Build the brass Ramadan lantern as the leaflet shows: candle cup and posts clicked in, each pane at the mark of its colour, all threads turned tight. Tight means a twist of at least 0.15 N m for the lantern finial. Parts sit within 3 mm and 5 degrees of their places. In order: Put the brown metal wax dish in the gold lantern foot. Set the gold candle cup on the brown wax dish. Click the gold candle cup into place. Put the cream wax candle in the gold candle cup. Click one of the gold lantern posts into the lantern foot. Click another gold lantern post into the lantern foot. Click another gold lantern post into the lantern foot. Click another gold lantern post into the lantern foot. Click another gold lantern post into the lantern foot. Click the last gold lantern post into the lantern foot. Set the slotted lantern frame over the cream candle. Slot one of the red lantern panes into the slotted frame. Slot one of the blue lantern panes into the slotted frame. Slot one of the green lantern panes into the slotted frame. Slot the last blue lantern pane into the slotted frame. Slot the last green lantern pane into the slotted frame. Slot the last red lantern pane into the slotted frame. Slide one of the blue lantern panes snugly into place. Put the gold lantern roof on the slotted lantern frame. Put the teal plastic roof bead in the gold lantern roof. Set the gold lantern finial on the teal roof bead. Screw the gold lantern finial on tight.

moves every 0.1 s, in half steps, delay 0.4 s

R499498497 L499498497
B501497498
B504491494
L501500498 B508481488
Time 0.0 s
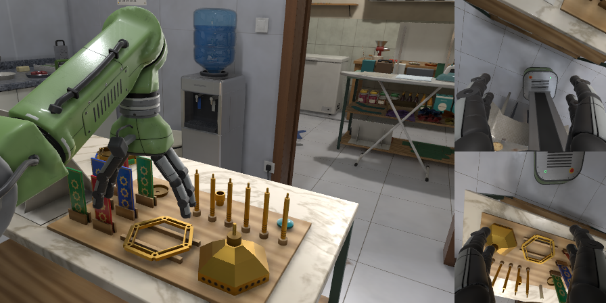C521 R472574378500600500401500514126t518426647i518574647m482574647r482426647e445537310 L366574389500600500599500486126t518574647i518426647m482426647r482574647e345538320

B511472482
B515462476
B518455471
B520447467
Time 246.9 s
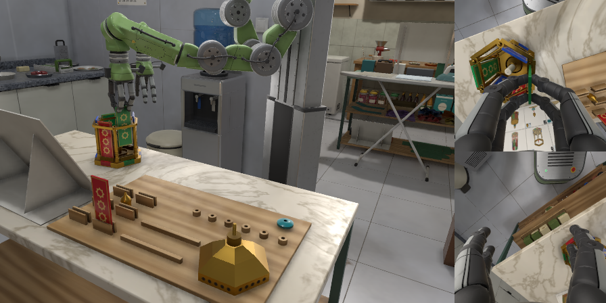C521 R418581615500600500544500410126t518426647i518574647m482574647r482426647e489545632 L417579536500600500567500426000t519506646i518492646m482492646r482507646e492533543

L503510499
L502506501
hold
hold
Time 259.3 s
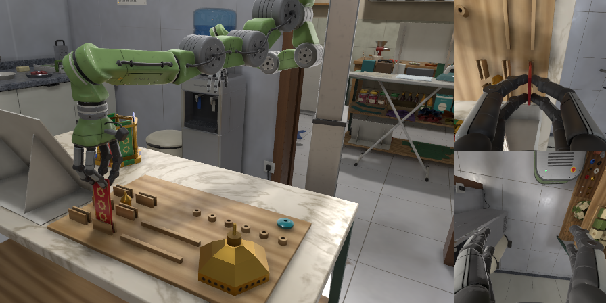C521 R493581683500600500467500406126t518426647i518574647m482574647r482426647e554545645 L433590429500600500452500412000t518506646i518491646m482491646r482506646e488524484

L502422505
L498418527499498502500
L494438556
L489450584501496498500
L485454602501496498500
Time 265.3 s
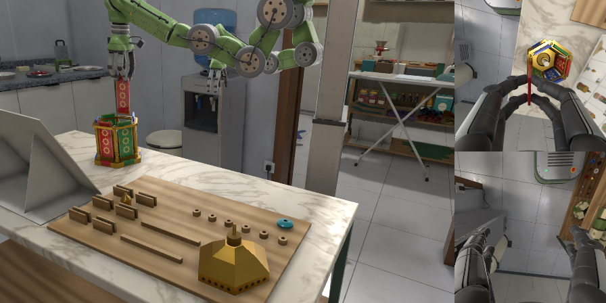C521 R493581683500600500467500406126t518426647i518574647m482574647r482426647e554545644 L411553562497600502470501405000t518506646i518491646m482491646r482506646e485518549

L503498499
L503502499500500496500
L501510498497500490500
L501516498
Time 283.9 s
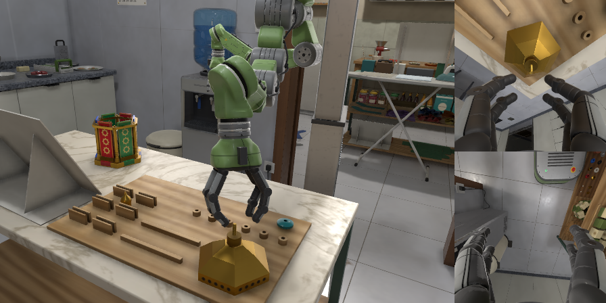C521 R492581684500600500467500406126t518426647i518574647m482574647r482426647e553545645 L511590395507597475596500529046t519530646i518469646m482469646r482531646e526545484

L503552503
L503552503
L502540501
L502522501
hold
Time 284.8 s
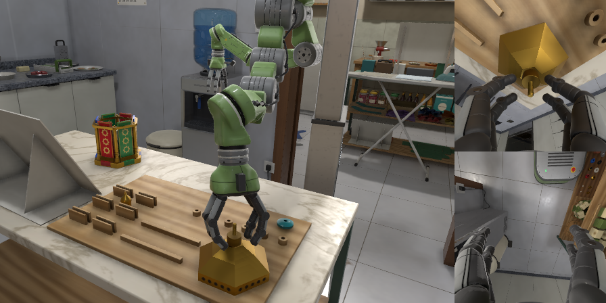C521 R492581684500600500467500406126t518426647i518574647m482574647r482426647e553545645 L511603395507597475596500529046t519530646i518469646m482469646r482531646e526549485

Lt500489500i500512500m500511500r500488500
Lt500493498i500511497m500511497r500489497
Lt500482492i500526488m500525489r500476489
Lt500472485i500539477m500536479r500465479
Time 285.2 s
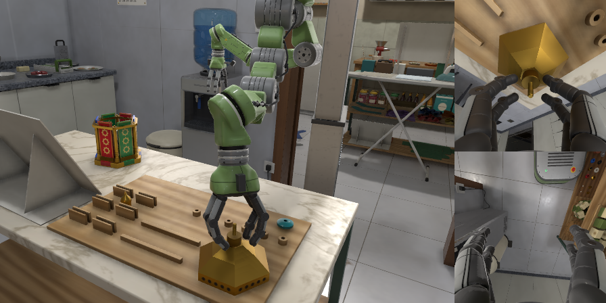C521 R492581684500600500467500406126t518426647i518574647m482574647r482426647e553545645 L511603395507597475596500529032t519523646i518476647m482476646r482524647e526549485

Lm500528483r500472483
Lt499471486i500540478m500523487r500477487
Lt499472487i500539479m500521488r500478488
Lt500473487i500538479r500479488
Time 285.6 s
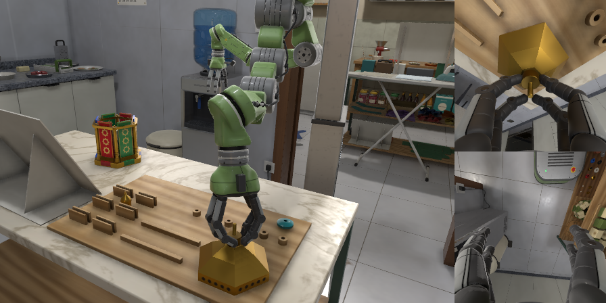C521 R492581684500600500467500406126t518426647i518574647m482574647r482426647e553545645 L511604395507597475596500529023t519519646i518481646m482495640r482505640e526550485

Lt500475488i500537481m500520489r500480489
Lt500476489i500535482m500518490r500482490
L497486507t500477490i500534483m500517491r500484491
L491466518500502500500t500478490i500533484m500516491
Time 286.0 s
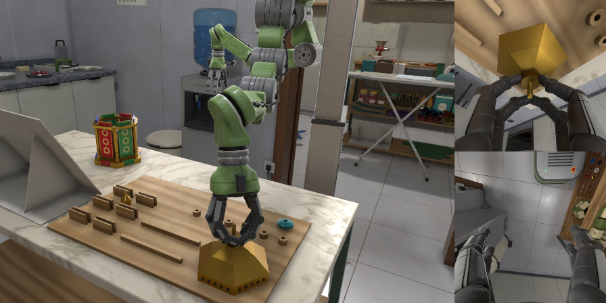C521 R492581684500600500467500406126t518426647i518574647m482574647r482426647e553545645 L511604395507597475596500529022t518519646i518480646m482495641r482505641e526550485

L475454540500506500500t500478491i500532485m500515492r500485492
L457452564500512500500i500531485
L445458583500514500500t500479491r500486492
L440462588503514499500t500479491i500530486m500514493r500486493
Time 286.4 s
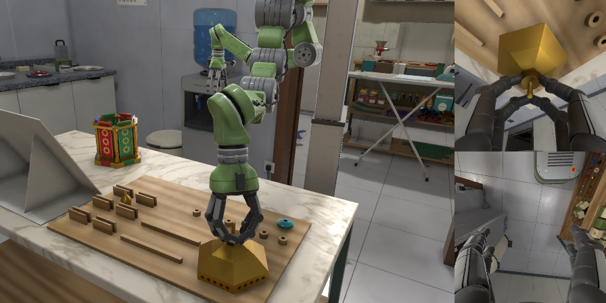C521 R492581684500600500467500406126t518426647i518574647m482574647r482426647e553545645 L510601397507597475596500528023t519519646i518480646m482495641r482505641e526550487

L438468589503514499500t500480492i500529487m500513494r500487494
L438470589502514501500m500512494r500488494e487502553
Re500500500 L438474589502514501500t500481492i500528488e491498555
L440472590502516501500i500527489m500511495r500489495
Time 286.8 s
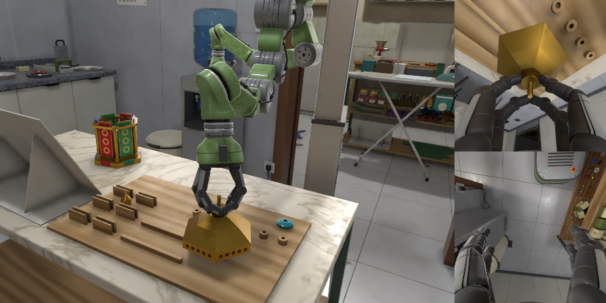C521 R492581684500600500467500406126t518426647i518574647m482574647r482426647e553545645 L500592412505596474598500520023t519519646i518480646m482495641r482505641e523553497

L439474592502516501500t500482493i500526489m500510495r500490495
L439472592503514499500t500483493i500525489m500509495r500491495
L437472591503514499500i500525490m500509496r500491496
L437472591502514501500t500484494i500524490m500508496r500492496
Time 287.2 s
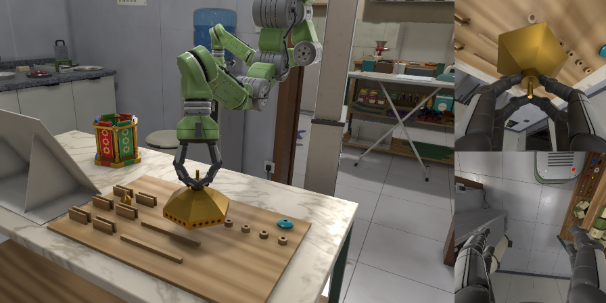C521 R492581684500600500467500406126t518426647i518574647m482574647r482426647e553545645 L486587430502596474600500509023t519519646i518480646m482494642r482505642e522553509

L440474590502516501500
L440474590502516501500
L439472592502514501500
L439472592502514501500i500523491m500507497r500493497
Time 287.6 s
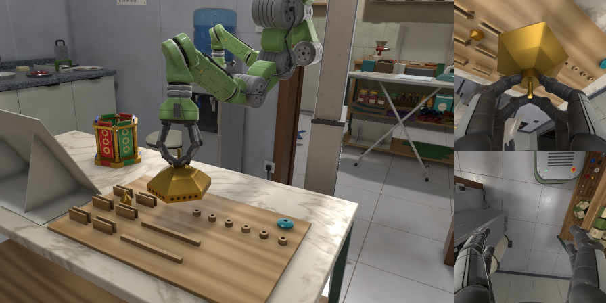C521 R492581684500600500467500406126t518426647i518574647m482574647r482426647e553545645 L473582449500596473600500499023t519519646i518480646m482494642r482506642e520553518

L439472592502514501500
L438472589502516501500
L438472589502516501500
L440474590502514501500t500485494i500522491m500506497r500494497
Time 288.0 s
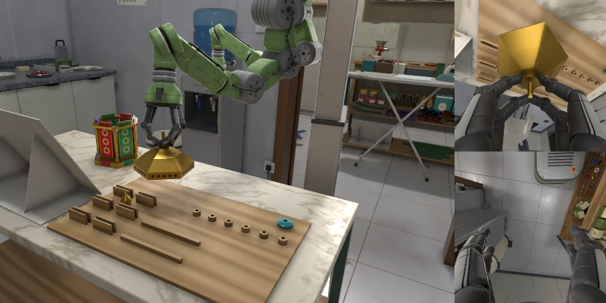C521 R492581684500600500467500406126t518426647i518574647m482574647r482426647e553545645 L460576467497596474599500489023t519519646i518480646m482494642r482506642e518550524

L440472590502514501500
L440472588502516501500
L440472588502516501500
L440472590502514501500
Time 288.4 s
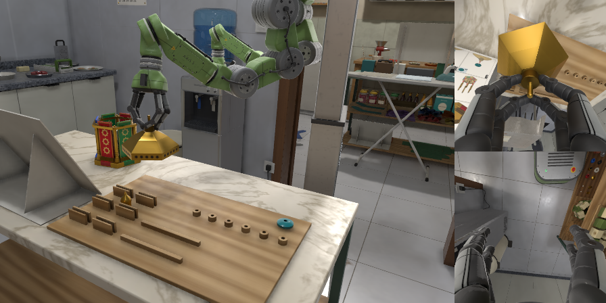C521 R492581684500600500467500406126t518426647i518574647m482574647r482426647e553545645 L447571486494596474598500478023t519519646i518480646m482494642r482506642e513547528

L440472588502514501500
L440472588502514501500
L440470588502516501500
L440472588501516503500
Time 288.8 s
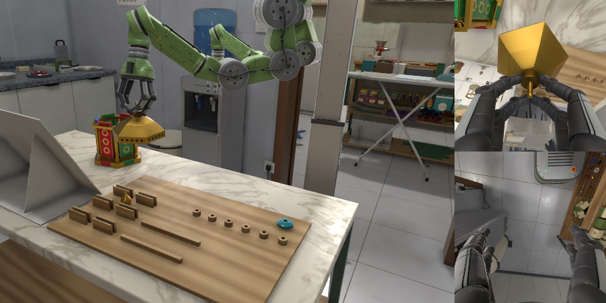C521 R492581684500600500467500406126t518426647i518574647m482574647r482426647e553545645 L433566504492597475595500468023t519519646i518480646m482494642r482506642e505541533

L440474588501514503500
L440476588501514503500
L442480584501514503500
L447490578501514503500
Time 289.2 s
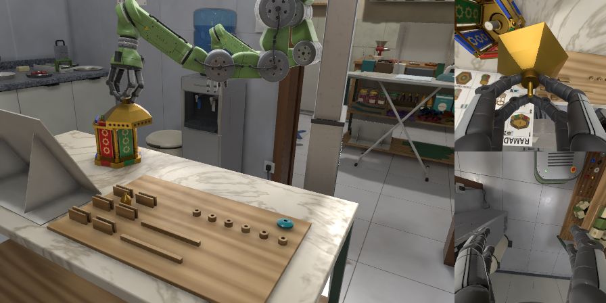C521 R492581684500600500467500406126t518426647i518574647m482574647r482426647e553545645 L420561523490597477591499458023t519519646i518480646m482494642r482506642e495536539

L461502558502510501500
L482516529502506501500
L496522509
L503516499
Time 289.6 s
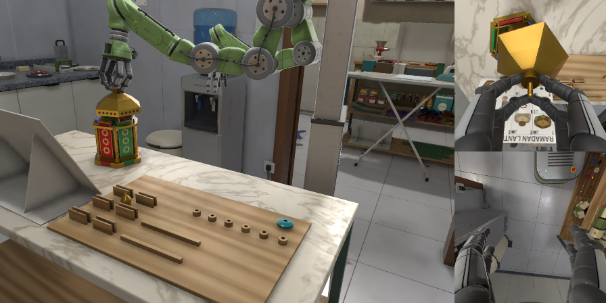C521 R492581684500600500467500406126t518426647i518574647m482574647r482426647e553545645 L407558541487597478586500450023t519519646i518480646m482494642r482506642e484531546

L503506499
L503500499499500502500
hold
hold
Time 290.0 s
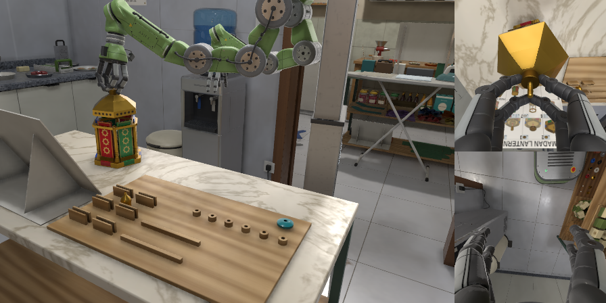C521 R492581684500600500467500406126t518426647i518574647m482574647r482426647e554545645 L405562545487597478585500448023t519519646i518480646m482494642r482506642e482534548

hold
hold
hold
hold
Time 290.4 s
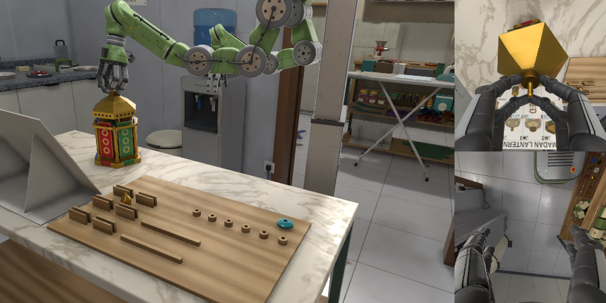C521 R492581684500600500467500406126t518426647i518574647m482574647r482426647e553545645 L404562545486597478585500448023t519519646i518480646m482494642r482506642e482534548

L503496497
hold
hold
L504496500
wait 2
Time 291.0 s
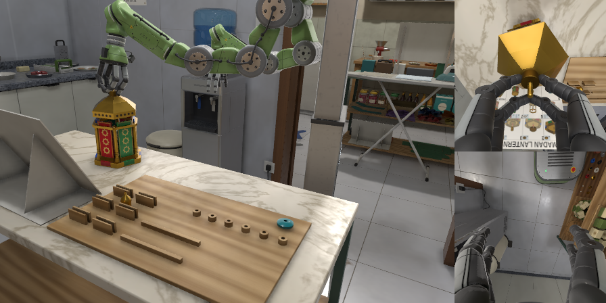C521 R492581684500600500467500406126t518426647i518574647m482574647r482426647e553545645 L405562544486597478585500448023t519519646i518480646m482494642r482506642e482534548

L502506501
L504516502497502501500
L504522502e504514502
L504522502e504510500
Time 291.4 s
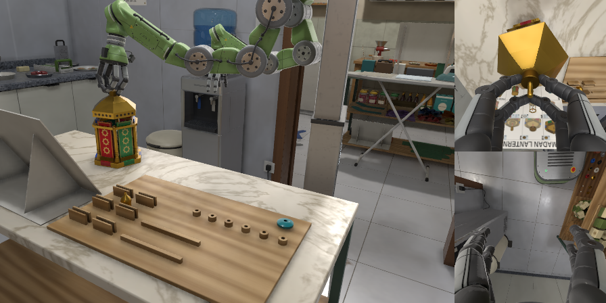C521 R492581684500600500467500406126t518426647i518574647m482574647r482426647e553545645 L405562544486597478585500448023t519519646i518480646m482494642r482506642e483534548

L503520499e503508499
L503518499
L503510499
hold
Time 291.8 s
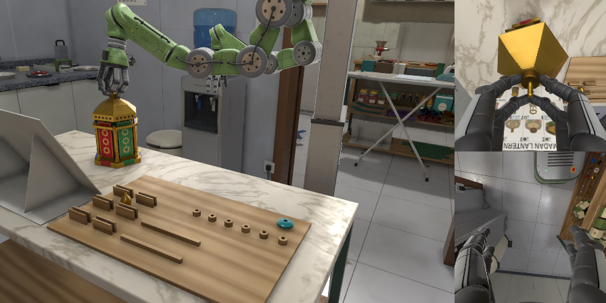C521 R492581684500600500467500406126t518426647i518574647m482574647r482426647e553545645 L405566544486596477585500447023t519519646i518480646m482494642r482506642e484537548

hold
Lt500489496i500517494m500505498r500495498
Lt500496499i500506498m500502499r500498499
Lt500501500i500499500m500499500r500501500
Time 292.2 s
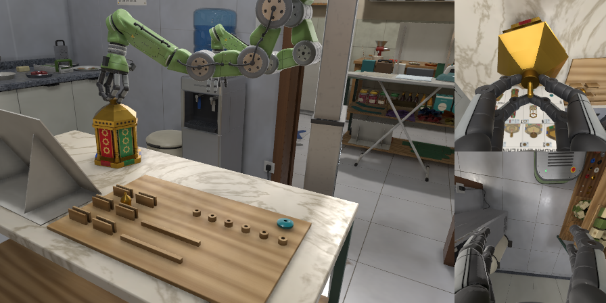C521 R492581684500600500467500406126t518426647i518574647m482574647r482426647e553545645 L405569544486596477585500447025t519520647i518479647m482493642r482506642e484539548

Lt500501500i500499500m500499500r500501500
Lt500502500i500499500m500498500r500502500
L503494499t500502500i500498500m500498500r500502500
L503480499t500505500i500495500m500492501r500508501
L503464499t500507500i500492500m500484503r500516503
L502448501t500505500i500495500m500484503r500516503
L503442499t499500500i500501500m500490503r500510503
L504450500t500502500i500499500m500492502r500508502
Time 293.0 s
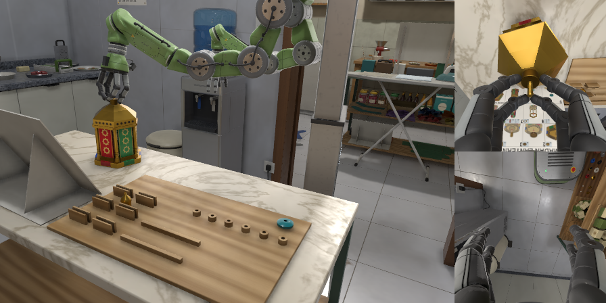C521 R492581684500600500467500406126t518426647i518574647m482574647r482426647e553545645 L405568544486596477585500447032t519524647i518476647m482490643r482510643e484538548

L504466500t500502500
L502480501m500496500r500504500
hold
hold
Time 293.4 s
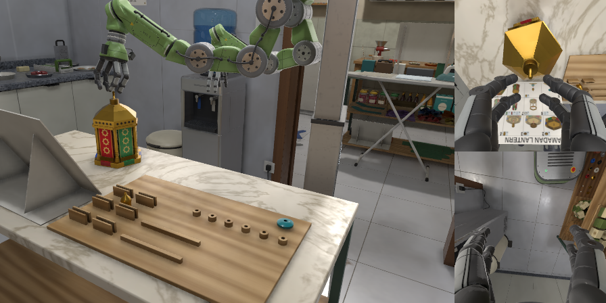C521 R492581684500600500467500406126t518426647i518574647m482574647r482426647e553545645 L405557544485596477585500447040t518528647i518472647m482474646r482526646e483531548

hold
hold
B502498506
B506495516
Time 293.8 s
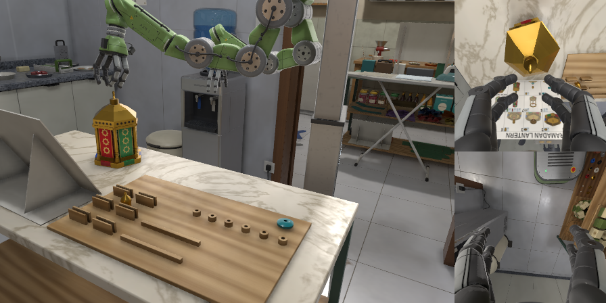C521 R492581684500600500467500406126t518426647i518574647m482574647r482426647e553545645 L405555544486596477585500447044t519530647i518471647m482471646r482529646e482529548

B510492529
B514489540
B518486550
B521484559
B523482567
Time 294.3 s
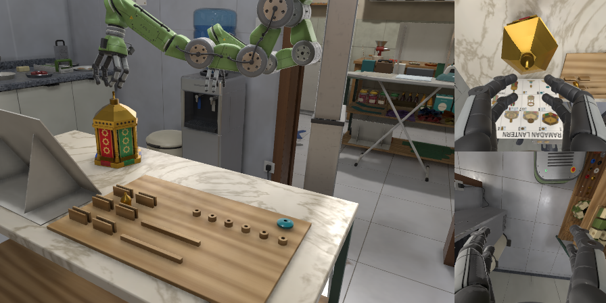C521 R487581683500600500471500404126t518426647i518574647m482574647r482426647e549545646 L405555539486596477587500450044t519530647i518471647m482470646r482530646e482529547

B526481574
B528479579
B529479581
B529479582
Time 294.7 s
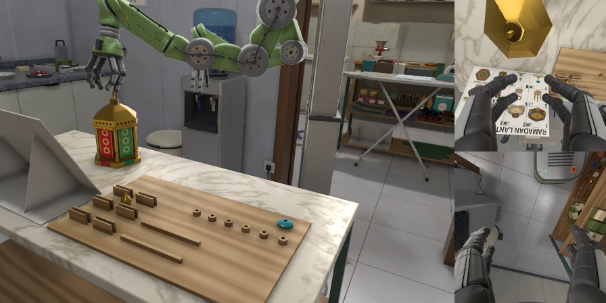C521 R465581676500600500487500401126t518426647i518574647m482574647r482426647e533545650 L408555521491596475594500465044t519530647i518471647m482470646r482530646e483529541

B528479580
B527480577
B526481573
B524482566
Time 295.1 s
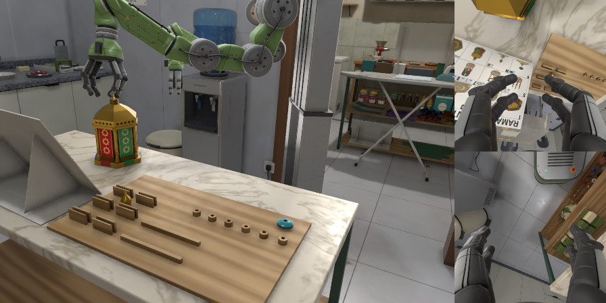C521 R437581659500600500510500401126t518426647i518574647m482574647r482426647e509545650 L417555496497596473599500488044t519530647i518471647m482470646r482530646e486529532

B520484558
B517487549
B513490538
L506498500 B509493526
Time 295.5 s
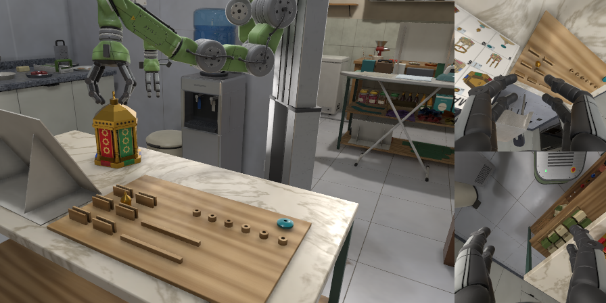C521 R415581639500600500531500405126t518426647i518574647m482574647r482426647e487545645 L430555475503596473600500509044t519530647i518471647m482470646r482530646e490529525

Le500486500 B504496514
Le501484503
hold
hold
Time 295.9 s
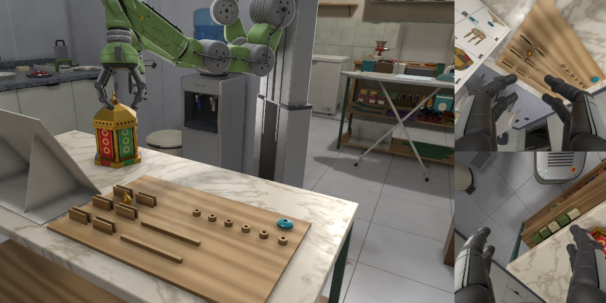C521 R405582626500600500542500409126t518426647i518574647m482574647r482426647e477545641 L439555465506596474598500521044t519530647i518471647m482470646r482530646e493529522

hold
hold
hold
hold
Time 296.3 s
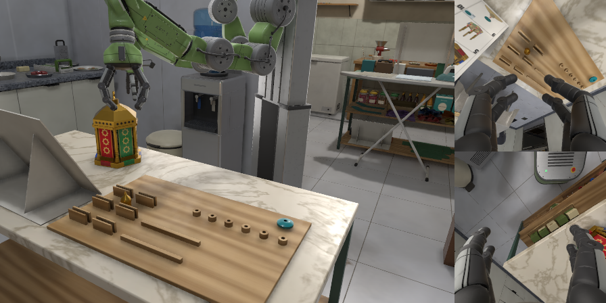C521 R405581626500600500542500409126t518426647i518574647m482574647r482426647e476545641 L441555465506596474598500522044t519530647i518471647m482470646r482530646e494527522

hold
hold
L523506496502500501500
L542516491504502502500e528512501
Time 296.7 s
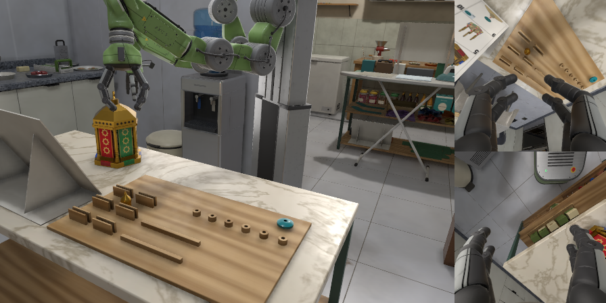C521 R405581625500600500542500409126t518426647i518574647m482574647r482426647e476545641 L440555464506596474598500522044t519530647i518471647m482470646r482530646e494527522

L567526484504504502500e546520504
L586532481506504500500e555528503
L597540479508504501500e559534503
L600540478508504501500e557532504
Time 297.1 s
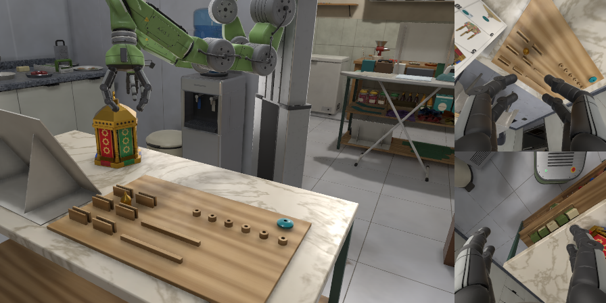C521 R405581626500600500542500409126t518426647i518574647m482574647r482426647e476545641 L444557464505597475598500521044t519530647i518471647m482470646r482530646e497528522

L599540475506506500500e554528505
L598540477506506500500
L598540477507504499500
L598538477507504499500
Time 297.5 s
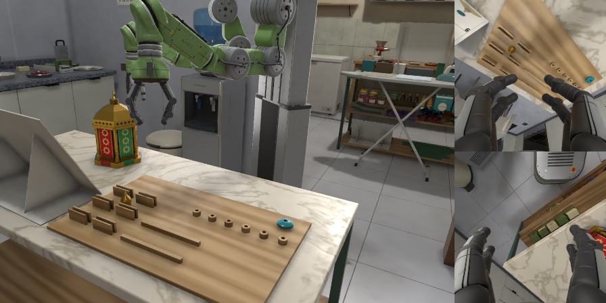C521 R405581625500600500542500409126t518426647i518574647m482574647r482426647e476545641 L463564459503598479598501518044t519530647i518470647m482470646r482530646e509535524

L600540478508504501500
L600542478508504501500
L600540478507504499500
L598538477507504499500
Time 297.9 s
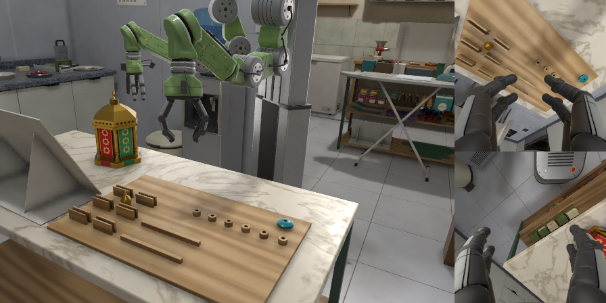C521 R405581625500600500542500409126t518426647i518574647m482574647r482426647e476545641 L483573454502599484599500514044t519530647i518470647m482470646r482530646e520540525

L598540477506504500500
L598540477506506500500
L599542480506506500500
L597542479507504499500
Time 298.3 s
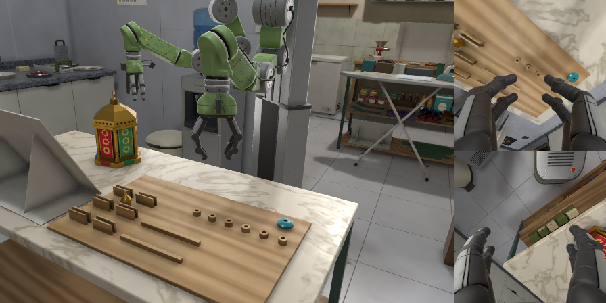C521 R405581625500600500542500409126t518426647i518574647m482574647r482426647e476545641 L504582450501599490599500511044t519530647i518471647m482470646r482530646e528544525

L595546478507504499500e528504483
L591550479504504500500
L586558481504504500500
L575564485504504500500
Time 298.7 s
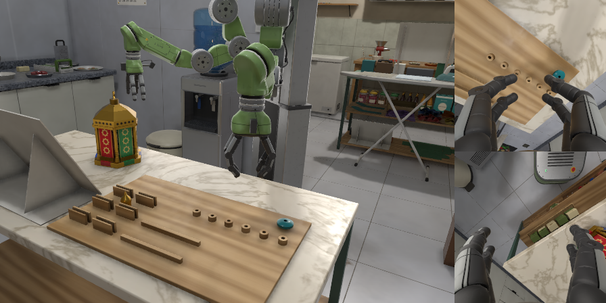C521 R405581625500600500542500409126t518426647i518574647m482574647r482426647e476545641 L524591445500600495600501507044t519530647i518470647m482470646r482530646e535546522

L547558491
L520548498
L504530502499500497500
L501514503
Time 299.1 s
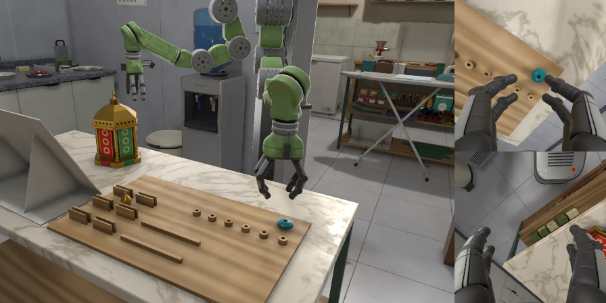C521 R405581625500600500542500409126t518426647i518574647m482574647r482426647e476545641 L542603440499600500600501504044t519530647i518471647m482470646r482530646e541548517

hold
hold
hold
L497510501
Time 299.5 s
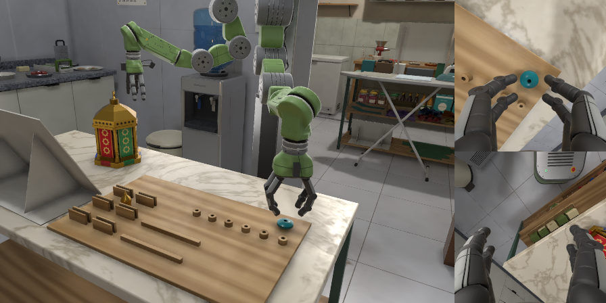C521 R405581625500600500542500409126t518426647i518574647m482574647r482426647e476545641 L544610440500600501600500503044t519530647i518470647m482470646r482530646e541551517

L496522500
L497534501
L499538502
L501534503
L501524503
